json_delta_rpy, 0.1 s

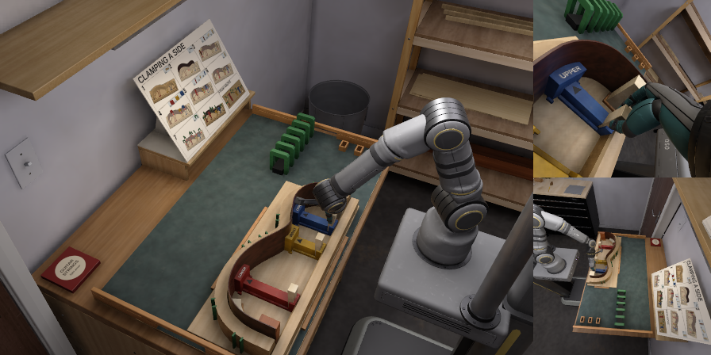R 354 18 84, -1 2 -100, 1 -100 -2, 9, tips 12 25 104, 13 55 105, 5 38 53. Base. Camera 125 910 1105, 31 -65 -69, -90 -44 1

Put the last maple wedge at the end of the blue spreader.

{"arm": {"position": {"x": 0.1, "y": 0.0, "z": -1.3}, "grip": 0.00}}
